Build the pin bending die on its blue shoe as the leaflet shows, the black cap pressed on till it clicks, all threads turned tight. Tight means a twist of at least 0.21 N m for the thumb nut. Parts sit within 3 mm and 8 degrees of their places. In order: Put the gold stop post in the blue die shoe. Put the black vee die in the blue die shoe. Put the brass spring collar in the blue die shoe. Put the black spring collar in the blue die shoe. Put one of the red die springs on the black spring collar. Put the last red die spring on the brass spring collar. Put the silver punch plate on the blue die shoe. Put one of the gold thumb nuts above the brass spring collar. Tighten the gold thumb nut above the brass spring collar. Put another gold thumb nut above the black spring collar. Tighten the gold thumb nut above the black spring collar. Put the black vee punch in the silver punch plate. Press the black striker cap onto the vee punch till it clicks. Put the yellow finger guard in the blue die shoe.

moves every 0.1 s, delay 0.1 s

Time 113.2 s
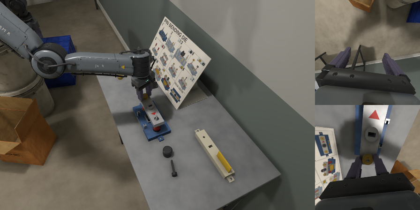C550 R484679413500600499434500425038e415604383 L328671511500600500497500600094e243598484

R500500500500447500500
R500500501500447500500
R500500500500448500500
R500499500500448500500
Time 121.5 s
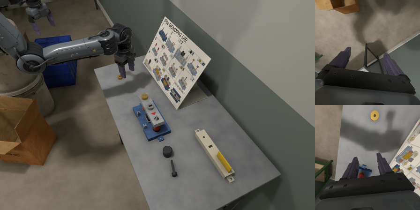C550 R460676451500600500557500582053e382620408 L343656520500600500545500589094e263611478

R475524540
R476528538
R478532535
R483533527
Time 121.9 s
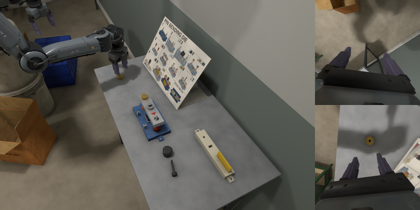C550 R449687469500600499558501582053e382620409 L343656520500600500545500589094e263611478

R490531516501501500500
R496522507
R498510502
hold
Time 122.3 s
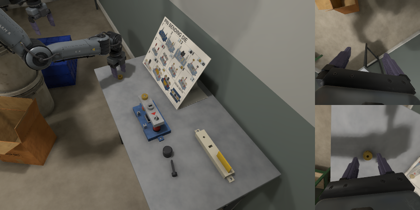C550 R445699475500600500558500581053e385619412 L343656520500600500545500589094e263611478

hold
hold
R501507500e506498500
R501514501500500500483
R501514501
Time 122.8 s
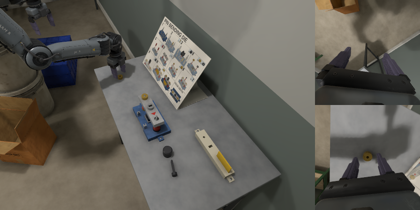C550 R445700475500600500558500581053e386619412 L343656520500600500545500589094e263611478

R499510500
R499505500
hold
hold
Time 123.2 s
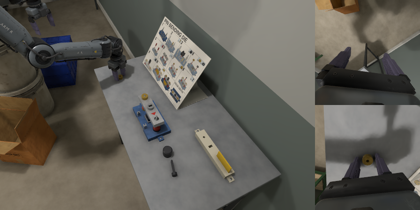C550 R445705475500600500558500581038e387618413 L343656520500600500545500589094e263611478

R500500500500500500483
hold
hold
hold
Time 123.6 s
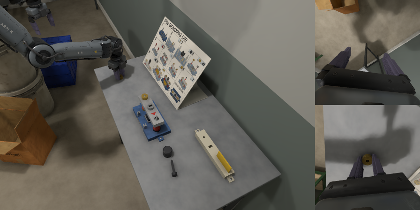C550 R445705475500600500558500581028e388618413 L343656520500600500545500589094e263611478

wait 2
R500494500
R501487499500499500500
R503478496500496500500
R505470490500492500500
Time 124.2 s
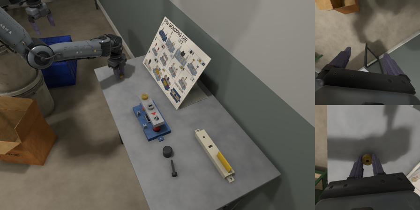C550 R445701475500600500557500582028e387618412 L343656520500600500545500589094e263611478

R511466481500489500500
R517466471500488501500
R522469464499487501500
R523474461499487500500
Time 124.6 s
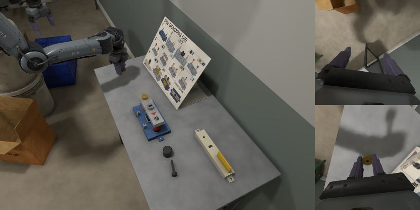C550 R451686465500600501543499590028e383620409 L343656520500600500545500589094e263611478

R524478459500487500500
R524481458500487500500
R525483457499487500500
R526485456499487500500
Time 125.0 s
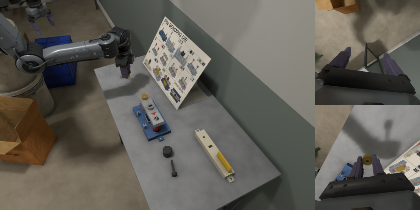C550 R461677446500600501523499597028e382620408 L343656520500600500545500589094e263611478

R526488456500487500500
R526490456500487500500
R526491455499487500500e523493495
R526491455499487500500
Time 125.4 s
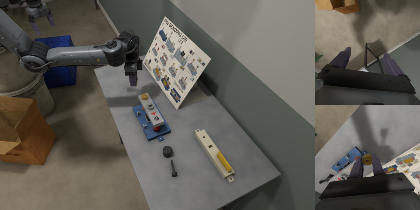C550 R473672427500600501503499600028e388619407 L343656520500600500545500589094e263611478

R527493455500487500500
R526495455500486500500
R526496454500486500500
R527498454500487499500
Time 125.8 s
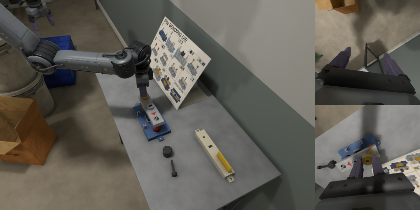C550 R484669407500600500482500598028e399615402 L343656520500600500545500589094e263611478

R527501455500487499500
R525505457500487500500
R520510467500490500500
R513513478500493499500
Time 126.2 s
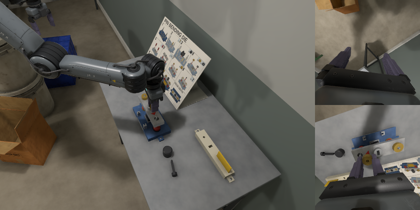C550 R495670387500600501463499593028e411608388 L343656520500600500545500589094e263611478

R505509490500496499500
R501503497
hold
hold
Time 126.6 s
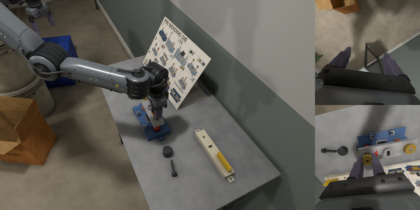C550 R498674383500600501459500591028e415604382 L343656520500600500545500589094e263611478

R500501500
R500502500
R500503500
R501503500
